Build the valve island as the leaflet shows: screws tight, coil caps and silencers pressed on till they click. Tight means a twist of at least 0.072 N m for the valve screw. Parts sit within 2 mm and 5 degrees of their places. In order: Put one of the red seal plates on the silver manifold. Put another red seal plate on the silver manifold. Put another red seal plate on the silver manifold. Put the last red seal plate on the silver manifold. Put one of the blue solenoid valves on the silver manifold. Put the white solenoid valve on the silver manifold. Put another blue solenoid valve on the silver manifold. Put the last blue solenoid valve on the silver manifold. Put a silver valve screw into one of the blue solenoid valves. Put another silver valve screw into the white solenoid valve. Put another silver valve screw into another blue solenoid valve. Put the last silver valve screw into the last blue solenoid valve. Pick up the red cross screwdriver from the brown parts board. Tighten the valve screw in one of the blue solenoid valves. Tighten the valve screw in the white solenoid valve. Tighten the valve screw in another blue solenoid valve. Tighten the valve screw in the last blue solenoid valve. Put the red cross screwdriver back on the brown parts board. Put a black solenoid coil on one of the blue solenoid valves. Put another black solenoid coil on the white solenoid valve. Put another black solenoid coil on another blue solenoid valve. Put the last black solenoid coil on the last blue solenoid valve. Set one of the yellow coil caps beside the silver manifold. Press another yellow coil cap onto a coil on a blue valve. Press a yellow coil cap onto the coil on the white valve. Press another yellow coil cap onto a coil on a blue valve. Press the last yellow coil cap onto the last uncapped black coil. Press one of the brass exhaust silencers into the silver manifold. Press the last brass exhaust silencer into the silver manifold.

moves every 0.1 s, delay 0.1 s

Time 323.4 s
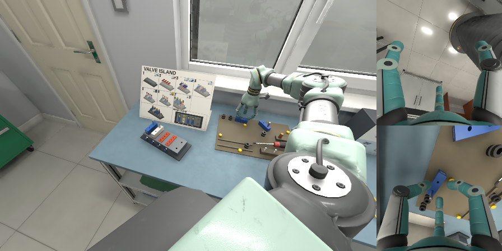C546 R579640405500600500466500406039t500472647i524514646m476514646e594561339 L391574235500600500579500562142t500582647i571459647m429459647e384507165 E462546

R499514498500501501500
R500507499
hold
hold
hold
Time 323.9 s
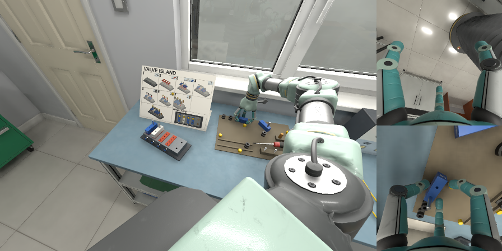C546 R578647405499600500466499406046t500469647i527515646m473516646e593563340 L391574235500600500579500562142t500582647i571459647m429459647e384507165 E462546

Rt500506500i496498500m504498500
hold
Rt500506500i496498500m504498500
Rt500506500i496498500m504497500
Rt500500499i496498500m504497500
Ri496498500m504497500
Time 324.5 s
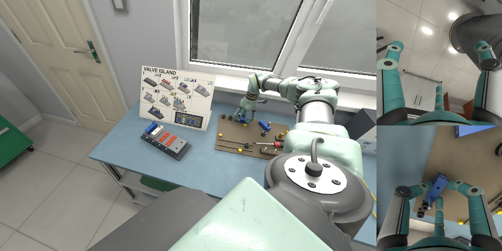C546 R578647405499600500466500406033t500476647i522513646m478513646e593563340 L391574235500600500579500562142t500582647i571459647m429459647e384507165 E462546

Rt500498500i496497500m504497500
Ri496497500m504498500
Ri496497500m504497500
Ri496497500m505497500
Ri496497500m500499500
